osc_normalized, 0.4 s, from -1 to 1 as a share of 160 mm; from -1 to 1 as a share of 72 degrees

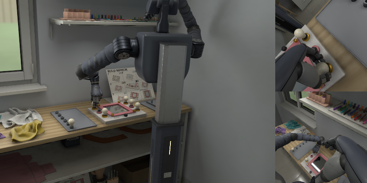R 287 -27 1459, -33 38 -87, 76 65 0, 96, tips 15 -12 123, 21 106 124, 4 106 125, -13 107 122, -28 104 102. L 496 318 835, 24 3 -97, 96 13 24, 28, tips 23 -26 124, 23 -68 125, 5 -69 125, -10 -41 57, -21 -40 52. Base. Camera -1413 619 1503, 91 -30 -28, -30 -95 5

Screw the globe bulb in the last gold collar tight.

[0.000, 0.000, 0.000, 0.000, 0.000, 0.000, -1.00, 0.000, 0.000, 0.000, 0.000, 0.000, 0.000, 0.000, 0.000, 0.000, 0.000, 0.000, 0.000, 0.000, 0.000, 0.000, -0.009, 0.005, 0.034, -0.001, -0.001, 0.054, 0.39, 0.092, 0.109, 0.030, 0.005, -0.067, 0.021, -0.009, -0.061, 0.021, 0.000, 0.000, 0.000, -0.003, 0.000, 0.008, 0.000, 0.000, 0.001]
